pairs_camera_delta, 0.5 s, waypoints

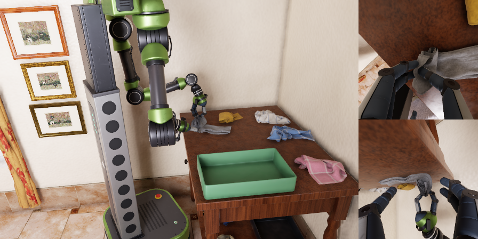R 63 55 1529, 43 17 89, -87 -17 46, 89, tips 0 -54 146, 12 52 147, -12 53 147. L 118 -18 1670, -4 86 50, 79 34 -52, 0, tips 0 7 141, 12 -8 145, -12 -8 145. Base. Camera 1542, -5 -90 -43

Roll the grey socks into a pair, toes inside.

R: position x=+0 y=+0 z=+0 grip=+1 thumb thumb_x=+0 thumb_y=+0 thumb_z=+0 index index_x=+0 index_y=+0 index_z=+0 middle middle_x=+0 middle_y=+0 middle_z=+0 | L: position x=+15 y=-3 z=-12 rotation rx=+7.9 ry=-4.9 rz=+9.1 thumb thumb_x=+0 thumb_y=-22 thumb_z=-13 index index_x=+0 index_y=+19 index_z=-10 middle middle_x=+0 middle_y=+20 middle_z=-10 | base forward=+0 left=+0 turn_left=+0.0
